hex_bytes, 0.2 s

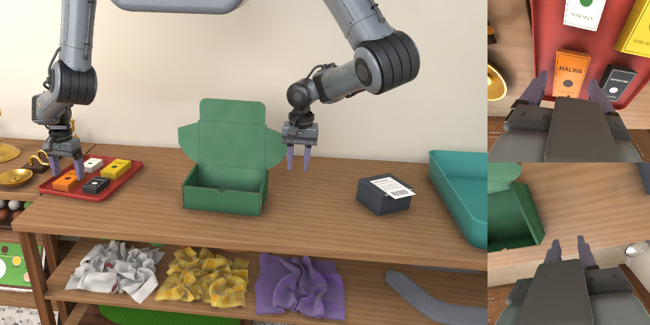R 159 522 1081, 0 100 0, 99 0 -16, 35. L -567 642 1247, 0 100 0, 96 0 -27, 81. Base. Camera 1544, 1 43 90, 100 -1 0

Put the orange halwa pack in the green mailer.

800800800800800800A1D8058078B17FE7FD8082C3800800800
